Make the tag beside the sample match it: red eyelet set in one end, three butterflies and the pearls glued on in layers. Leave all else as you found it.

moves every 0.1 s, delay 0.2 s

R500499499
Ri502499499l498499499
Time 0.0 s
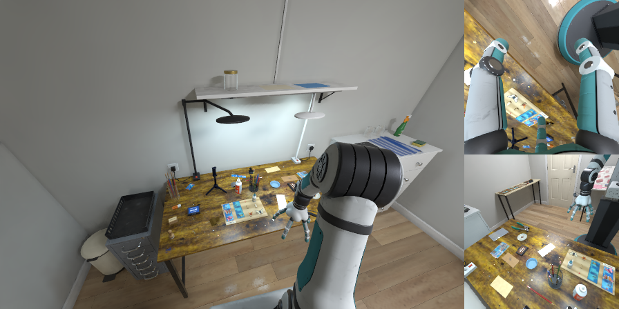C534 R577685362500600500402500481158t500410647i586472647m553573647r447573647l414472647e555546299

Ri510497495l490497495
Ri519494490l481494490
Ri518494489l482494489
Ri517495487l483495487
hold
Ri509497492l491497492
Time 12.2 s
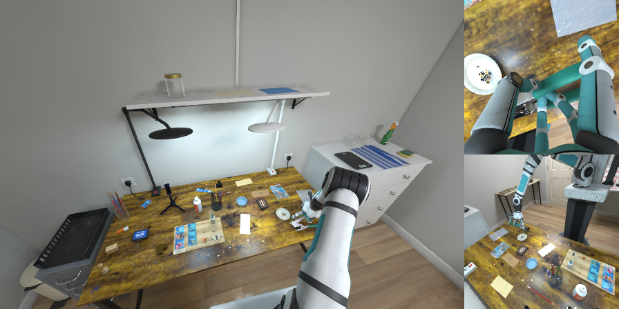C534 R621722400504594534546528416011t500486642i590471645m507511643r493511643l411471645e583583326

R500495496509499502500
R500495496509499502500
R499495496510499502500
R500495496511499502500
R500495495511499502500
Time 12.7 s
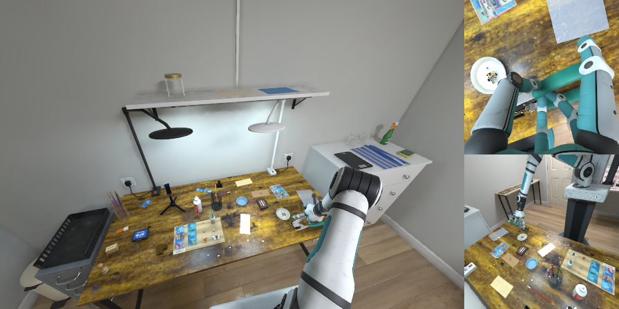C534 R621720399500588548545543422011t500486642i590471645m507511643r493511643l411471645e586581323

R500495494513499502500m492482487
R500495494516499503500
R502496492518499503500
R502496490519498503500
R502496489519498504500
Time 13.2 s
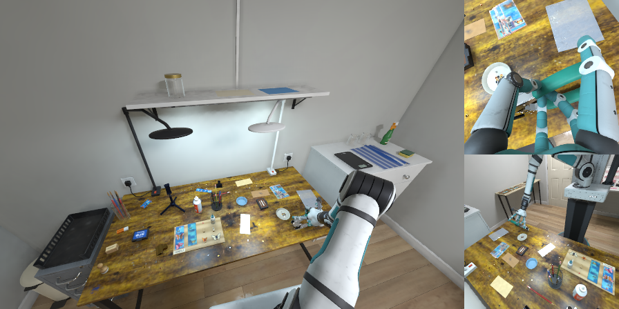C534 R621718396495569572543566439011t500486642i590471645m507511643r493511643l411471645e593582319

R503497487519498504500
R503498486519499504500
R504499482519499504500
R504500480517498504500
R504502481513498503500t500520487r507482487
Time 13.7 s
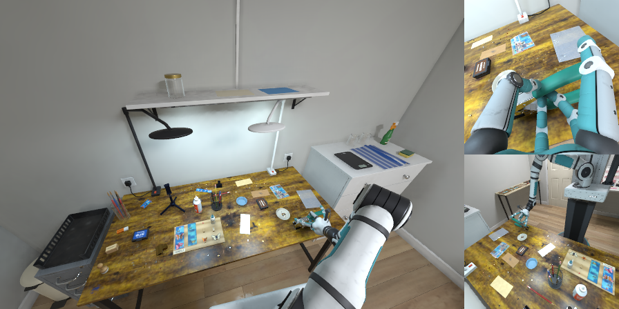C534 R623717389488540591539586467011t500486642i590471645m507511643r493511643l411471645e605593314

R502502485509499502500
R501501492505499501500
hold
hold
Rt500519487m493485490r507485490
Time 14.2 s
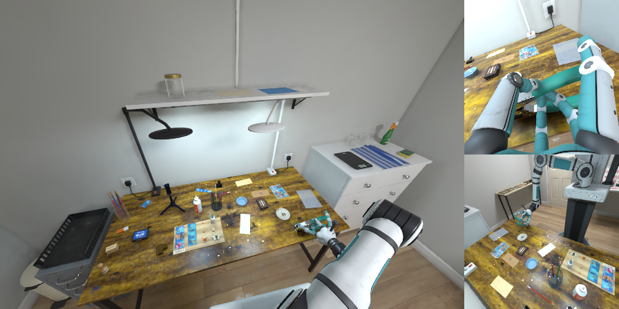C534 R624718385486529595537590478010t500485643i590471645m507510642r492510642l411471645e611601310

Rt500509495m497493496r503493496
Rt500500499m500500501r500500501
Rt500499500m501500500r500501500
Rm501500499r500500499
Rt500499500m501500499r499500499
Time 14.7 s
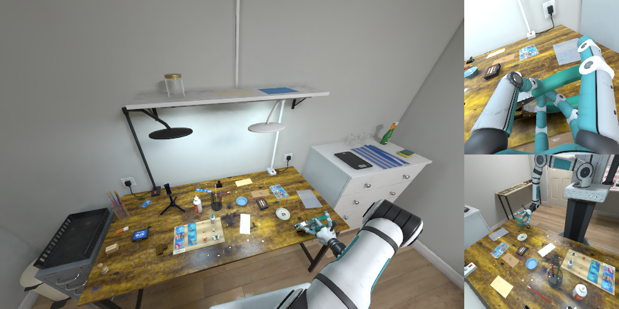C534 R624718385486529594537590478013t500483643i590471645m507512644r492511644l411471645e611601310

R499499499t500501500m500499499r500499499
Rt500497500m502502500r498502500
Rt500496500
Rr498502500
Rt500499501i507498496m502502501r498502501l493498497
R499499498t500495502i513496493m505506502r496506502l487496493
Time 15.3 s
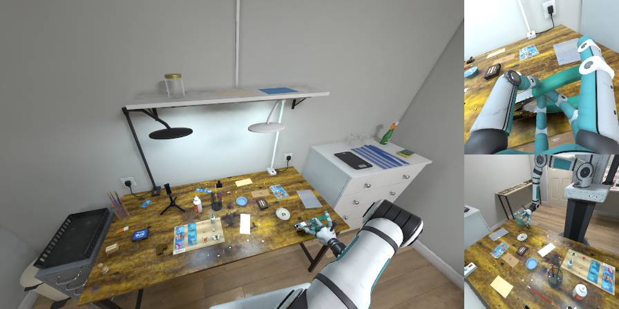C534 R624717385486529594537590478021t500479643i590471645m510514643r490514643l410471645e611601310

R500498496t500494502i516495490m506507502r495507502l485495490
R501496490i514495490m505506502r496507502l487496491
R501494484t500497501i509497493m503504502r497504502l490496492
R502488478t500498501i507498494r498503501l493497495
R504481475l495498496
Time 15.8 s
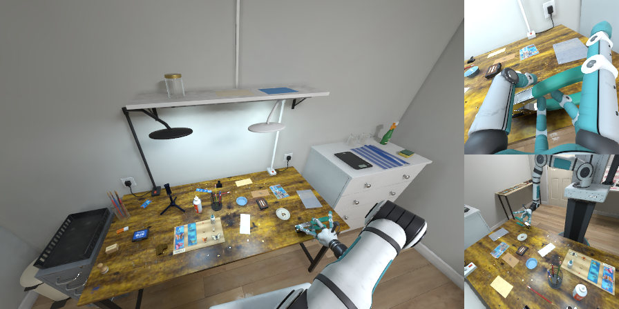C534 R625716380486530594537590477038t500473646i609465633m516522646r484522646l391465633e612599308

R503470477i503499497
R502459482
R501458488
R500467492i502499498
R500481495i503499497
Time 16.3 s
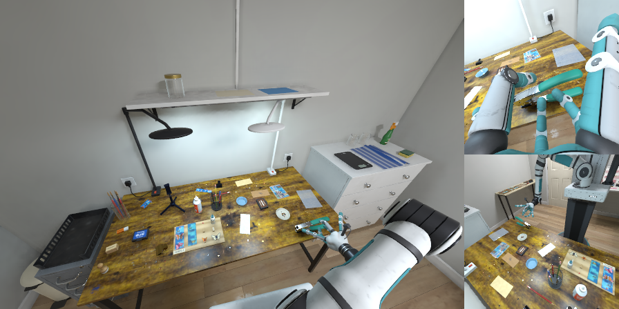C534 R626700371486530594537590477040t500472646i611464631m516522646r483523646l387463629e610584298

R500492498
Ri501499499
Ri501499499
hold
hold
Rt500498501m501501501r499501501
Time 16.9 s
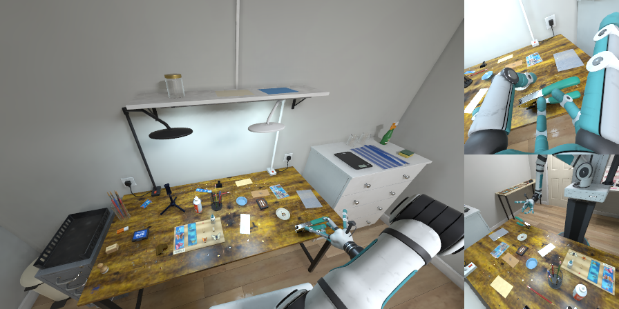C534 R627695370486529594537590478040t500472646i613463629m516522646r483523646l387463629e608580296

Rt500487504m508510504r493510504
Rt500470505m520527505r481527506
Rt500452502m529540502r472539502
Rt500455497m528539496r472539496
Rt500471495m519526494r481526494
Rt500484495
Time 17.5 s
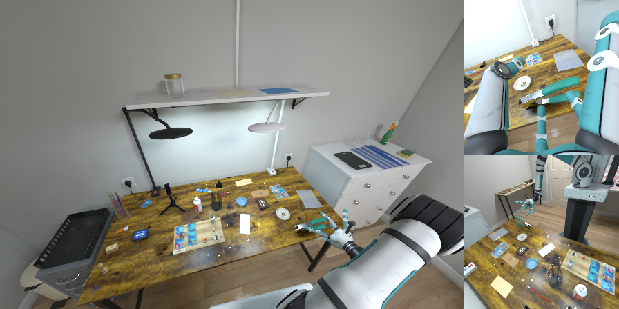C534 R627695370486529594537590478145t500419650i613463629m547565650r453565650l387463629e608580296

hold
hold
Rt500501500
R496496500498500500500t500509501m499498500r501498500
R489488500493499497500t500512501m497495500r503495500
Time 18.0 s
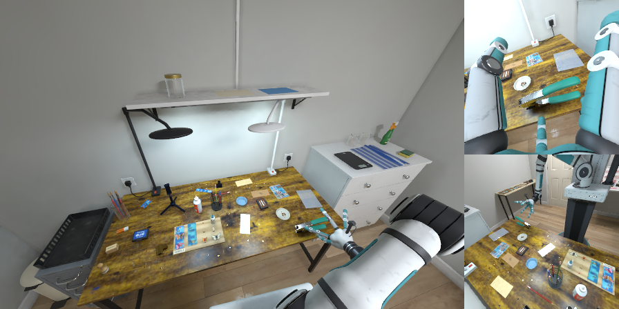C534 R626695370486530594537590477158t500410646i613463629m553573647r447573647l387463629e608580296

R479481501487498494500t500512500m495493500r505493500
R468478502481497492500t500509500m494492500r506492500
R461479503476496490500m494492500r506492500
R454482503474495489500t500504500m494492500r506492500
R447486503472493488500t500504500m494492500r506491500
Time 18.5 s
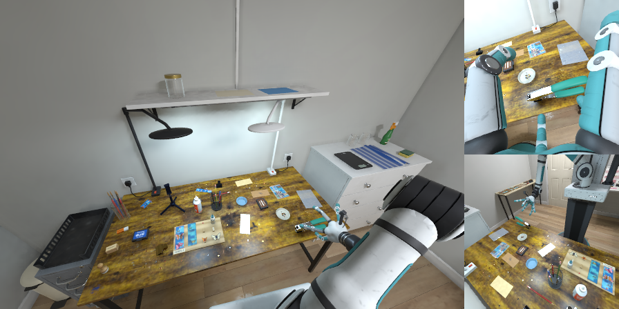C534 R612687371487560579550573453134t500426647i613463629m545561647r456561647l387463629e589559296

R448489502474492489500t500505500m493491500r506491500
R458491502480493491500t500506500m493491500r506491500
R467494502486494494500t500507500m494491500r506491500
R470496502488495495500t500507500m494491500r507491500
R471497502489495496500t500507500m494491500r507491500
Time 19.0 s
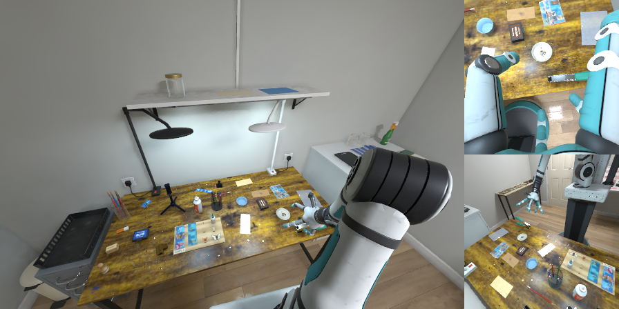C534 R591683371492585552566544439109t500434647i613463629m536549647r464549647l387463629e563545292

R470497502490495496500t500508500m493491500r507491500
R469498501490494496500t500508499m493491498r507491498
R468498501490494497500t500508499m493491494r507491494
R466499501490493497500t500509500m497496498r503496498
R455499502489491496500t500510500m498497497r502497496
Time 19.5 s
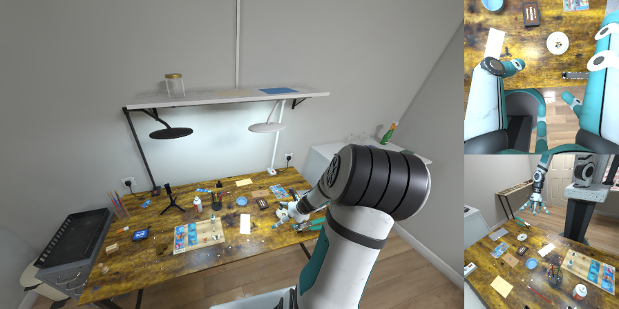C534 R574682372495594534575526439078t500446646i613463629m526535645r475535645l387463629e553543292

R444499503488490495500t500511496m498497496r502498496
R439500503488489496500t500506496m499499500r501499500
R438502502489488497500t500508499i499501501m495493496r505494496l501500501
R438503502491487498500t500501499i500501500m499499499r500499499l500500499
R437503502493487498500t500501499m500501500r499500500
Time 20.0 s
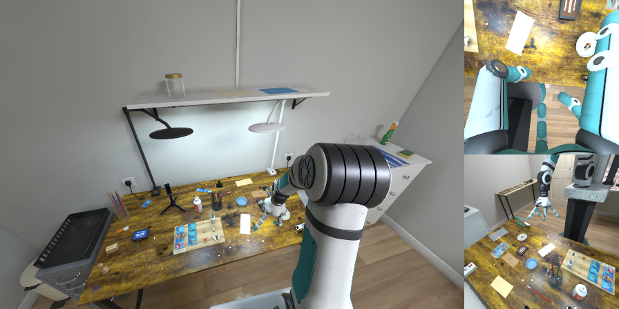C534 R545683373499599513587508452061t500460643i612463629m522531641r478531641l388463630e543544297

R437504502494487499500t500509496i497501502m497496499r503496499l501501501
R437506502495487500500t500499499i501499499m501501500r499501500l498499498
R438507502497488500500t500499499i501499499m500500499r500500499
R439508501498488500500t500497498m502503500r498503500
R439510501498487501500l496499496
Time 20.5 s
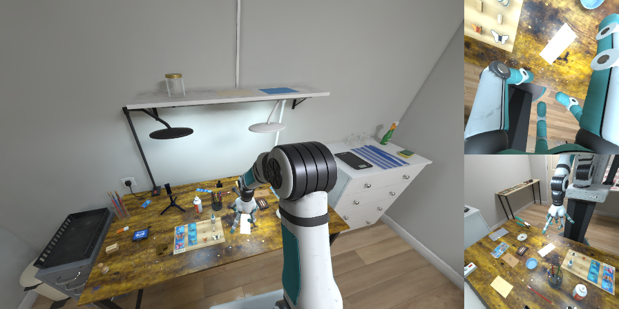C534 R511686374501600503596500473057t500462641i613463629m521529640r479529639l390464632e530549304

R439511502498487501500t500500499
R439513502499488501500m501501500
R439515502499488501500
R441517501499488501500
R442519502500488502500
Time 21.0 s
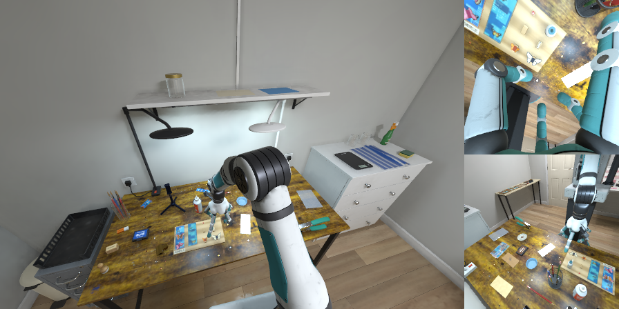C534 R474693375502600500600498499060t500462640i612463629m522531640r478531639l389464631e513558312

R443523502500488502500
R446528502500489501500
R452536502501490501500
R460540501501491501500
R473537500500494501500
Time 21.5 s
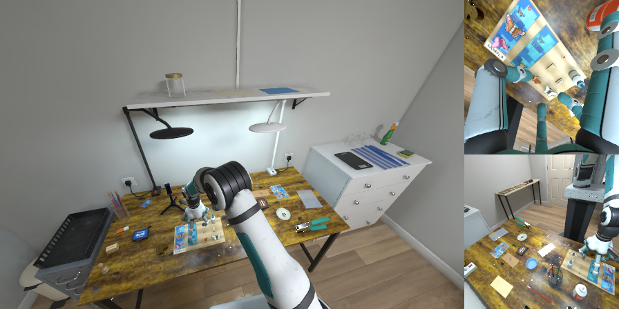C534 R448707376501600500598499518060t500462640i613463629m522531640r478531639l389464631e495575318

R486529500500497502500
R496516501
R500504501501500501500
hold
hold
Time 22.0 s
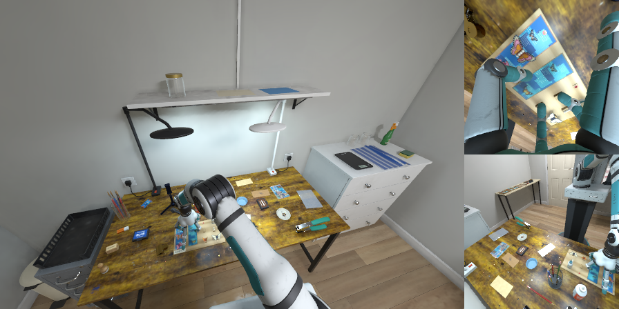C534 R439720376500600500597500524060t500462640i613463629m522531640r478531639l389464631e489587321

hold
hold
R502499499
R503499500
hold
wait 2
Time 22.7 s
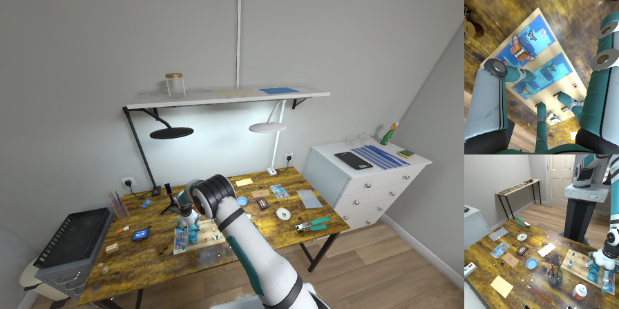C534 R440720377500600500597500524060t500462640i613463629m522531640r478531639l389464631e489587321

R502502499
R503506499
R504512499
R504516500500499501500
R504517500
R504514500
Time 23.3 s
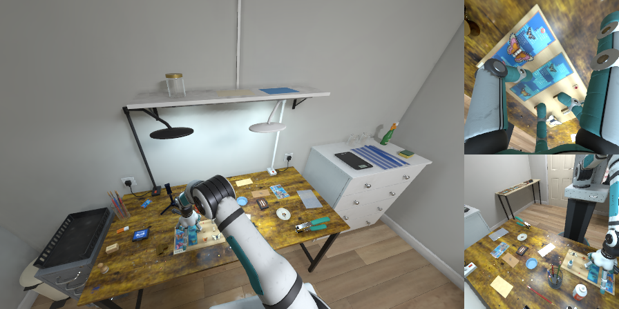C534 R441725377500600500597500524060t500462640i613463629m522531640r478531639l389464631e489590323

R503511499
R501508499
R501505499
R501503499
R501501499
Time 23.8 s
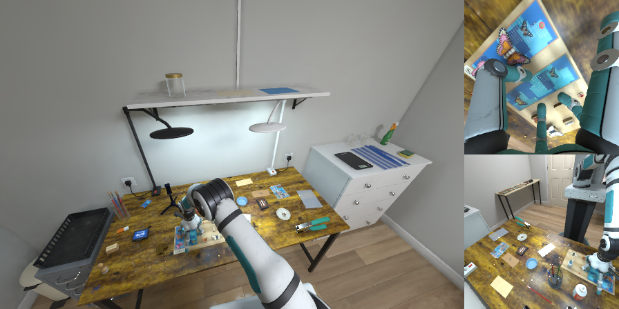C534 R442731377500600500597500525060t500462640i613463629m522531640r478531639l389464631e488594324

hold
Rt500502498m499498498r501499498l498499498
Rt500503498m499498499r501498499
Rt500507497i497501503m496495498r504495498l500500499
R501499500t500501500i501500500m499499500r501499500l498500498
R501500500t500503499i498501502m497497498r502497498l499500499
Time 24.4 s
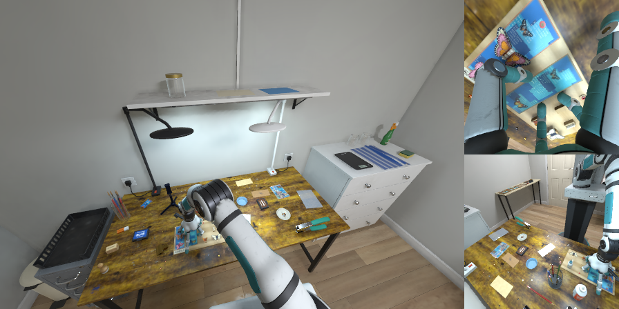C534 R442732377500600500597500525054t500466637i612463630m521529638r479528638l390464631e488594324

Rt500506497i496502504m496495497r504495497l501501501
R501500499t500505497i493502506m497496497r503496497l504501504
R501500499i493502505l506502505
Rt500502498i494502505m499498498r501498498l505501504
Rt500501499i494502504m500499499r500499499l504501503
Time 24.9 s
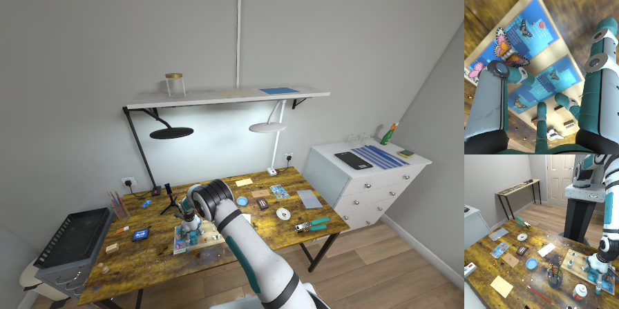C534 R442732377499600500597501525048t500468636i605466636m518526636r481527636l395466636e488594325

Rt500500499m501500500l501500501
Ri501500499m500499499r500499498l498500499
Ri507498495l497499497
R501500499i509497493l496499497
Rt500501499i508497494m500500499l497499498
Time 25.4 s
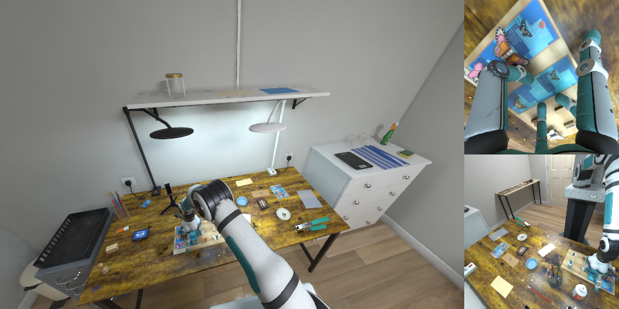C534 R442732377500600500597500525049t500467636i599468641m518526635r481526635l397467638e488594324

Rl500500499
Ri505498496l498499498
Rm500499499l499500499
Rl501500500
Ri501500499r501499499l501500501
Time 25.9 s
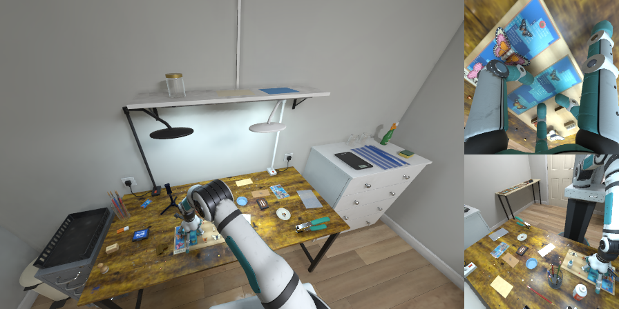C534 R442733377499600500597501525050t500467635i607465634m518527634r481527634l394466635e488594325

Rt500502499
hold
hold
hold
R501497500l499500499
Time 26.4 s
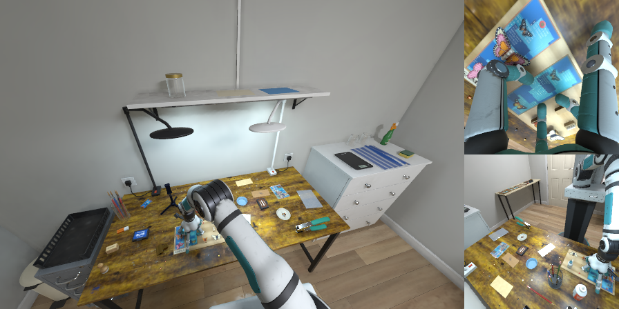C534 R442733377500600500597500525050t500467635i605466636m519527634r481527634l395466636e488594325

R501493500
R502487499
R507476498500501500500l501500500
R516466496500504500500
R532461492500508500500
R546462489499512499500
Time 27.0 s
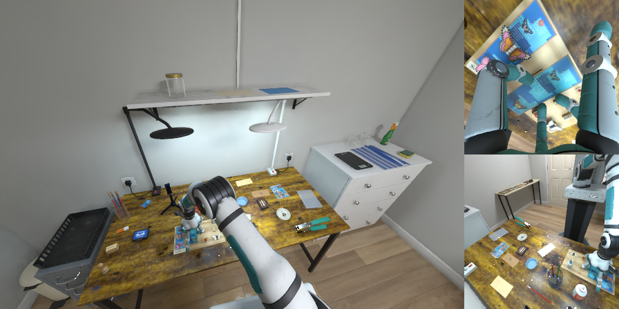C534 R446721375499600500598501521050t500467635i605466636m519527634r481527634l395466635e491586322

R555468487499515499500
R560475486499517499500
R563481486499518498500
R564484487499519498500
R564487488499520498500
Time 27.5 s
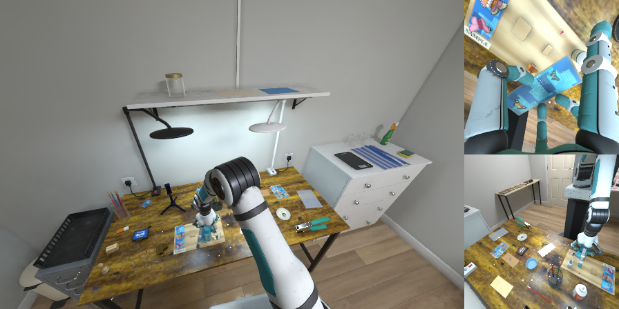C534 R473708370500600499600500495050t500467635i605466636m519527634r481527634l395466635e507565316

R565489489500521498500
R566491490500521498500
R567492491499521498500
R567495494500522497500
R567497497500523497500
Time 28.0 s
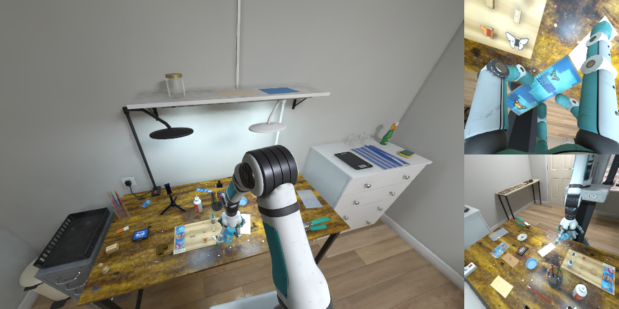C534 R511702364502600498589497454050t500467635i605466636m519527634r481527634l395466635e525554312

R567499499500523497500
R567500502500522498500
R567503505500522498500
R567506507500522497500
R566509509501521497500
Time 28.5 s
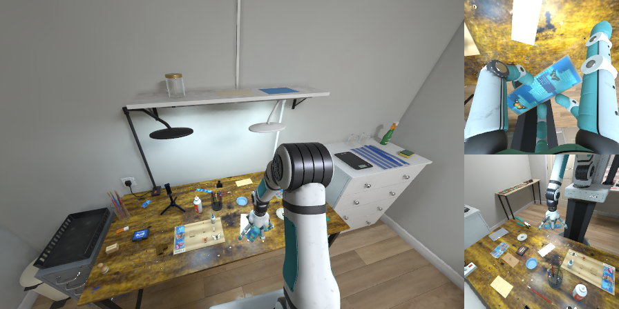C534 R546703365504600497562495421050t500467635i605466636m519527634r481527634l395466635e541553313

R564513511501521497500
R562519513501519497500
R557524513501517497500
R543525509501512498500
R527523506501508498500
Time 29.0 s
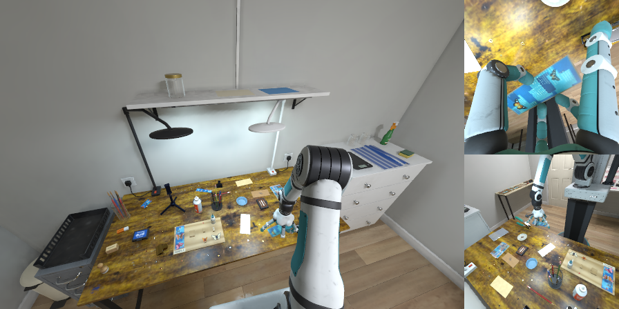C534 R576711370506600496533494406050t500467635i605466636m519527634r481527634l395466635e557562321

R513514503
hold
hold
hold
hold
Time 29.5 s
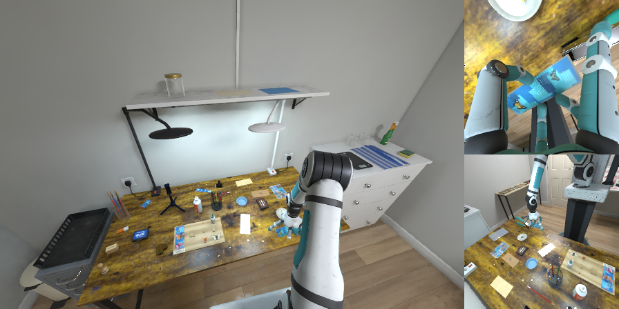C534 R583717372508600496526494404050t500467635i605466636m519527634r481527634l395466635e562567325

hold
R499500500
hold
R499500499
hold
hold
